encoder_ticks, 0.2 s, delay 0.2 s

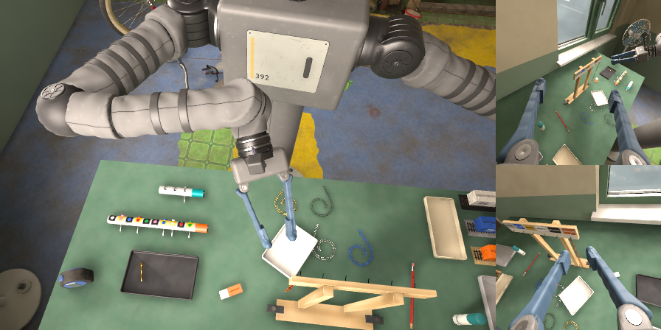R joints 94 26 -83 131 -164 96 52, 499 57 333, 71 42 -57, 48 -88 -5, 32. L joints 5 69 55 103 -103 121 -66, 387 487 484, 62 -65 -44, -72 -69 0, 124. Camera 665 38 911, -46 -10 -88, -22 98 0
3121,2345,1105,3538,185,3138,2641,32,2108,2830,2674,3220,871,3427,1299,124

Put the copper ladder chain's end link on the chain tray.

3273,2243,876,3502,186,3037,2881,32,2109,2829,2674,3221,871,3427,1300,124
